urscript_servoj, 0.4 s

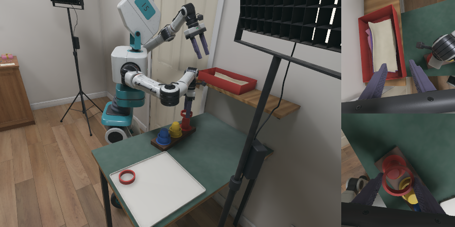R joints 89 56 -83 119 -88 96 66, 395 -231 149, 0 0 -100, -5 -100 0, 74. L joints 125 -10 -68 54 90 -102 10, 477 -128 490, 44 -19 -88, -80 -54 -28, 55. Torso joints 334. Base. Camera 120 -1281 723, 14 87 -48, 99 -12 8
servoj([1.5497, 0.9761, -1.4480, 2.0714, -1.5330, 1.6715, 1.1448]) # right
rq_move(108) # right
servoj([2.1874, -0.1827, -1.1828, 0.9417, 1.5653, -1.7748, 0.1689]) # left
rq_move(146) # left
set_torso([0.334])
set_base([0.000, 0.000, 0.0000])

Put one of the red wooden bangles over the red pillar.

servoj([1.5294, 0.9313, -1.4705, 2.0539, -1.5612, 1.6387, 1.1602]) # right
rq_move(125) # right
servoj([2.1862, -0.1817, -1.1824, 0.9436, 1.5655, -1.7740, 0.1695]) # left
set_base([0.000, 0.000, -0.0005])
